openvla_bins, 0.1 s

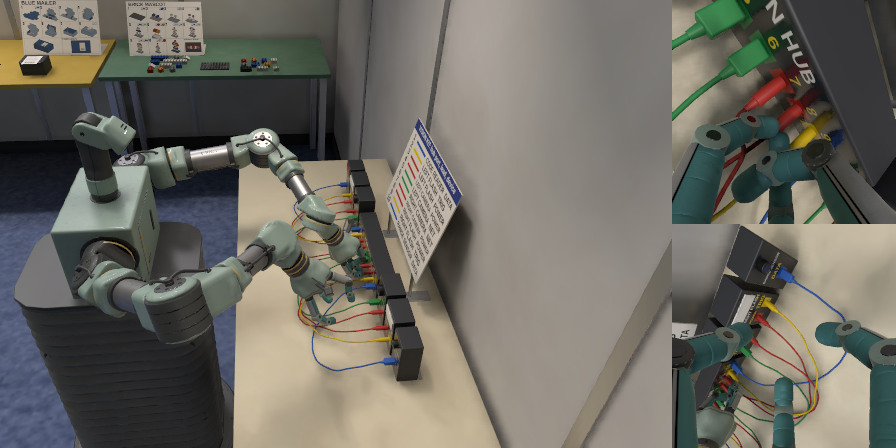R 0 187 1252, 53 63 56, -84 49 25, 59, tips 0 -37 146, 32 19 146, -32 18 147. L 78 136 1606, 53 63 57, 84 -49 -23, 18, tips 0 -29 102, 9 -9 145, -6 -8 144. Base. Camera 1127, 4 -80 -60

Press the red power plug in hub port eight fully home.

128 128 128 128 128 128 106 128 128 128 128 128 128 128 128 128 128 129 128 128 128 128 22 128 128 128 128 128 128 128 128 128 128 128 128
